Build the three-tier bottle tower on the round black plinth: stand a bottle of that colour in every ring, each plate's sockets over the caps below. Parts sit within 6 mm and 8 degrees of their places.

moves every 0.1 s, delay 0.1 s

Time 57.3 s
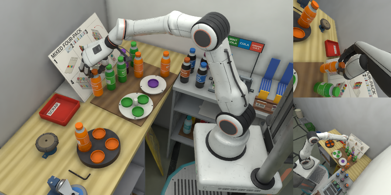C548 R436728499483594530409497458021t522546676i534588677m509589678r486559581l469559573e551630439

Ri498489497
hold
R501497500
R501492499
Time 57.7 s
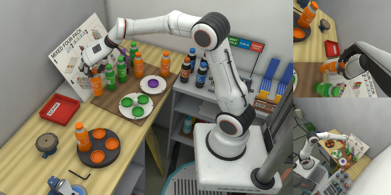C548 R436727499483594530409497458021t522546676i534588678m509589678r486560580l469560572e551630439

R501485498
R502473495
R502464490500499500500
R503457480500497500500
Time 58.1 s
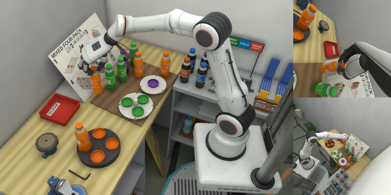C548 R437720498483594531409497458021t522546676i534588678m509589678r486560580l469560572e554627436

R504456471500496500500
R505461463500495499500
R506467456499494499500
R506474451499495499500
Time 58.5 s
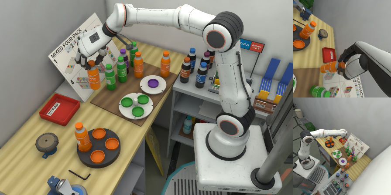C548 R438703485481594530412497452021t522546676i534588678m509589678r486560580l469560572e562623428

R506479449499495500500
R506483447499494500500
R507486446499494499500
R507487446499495499500
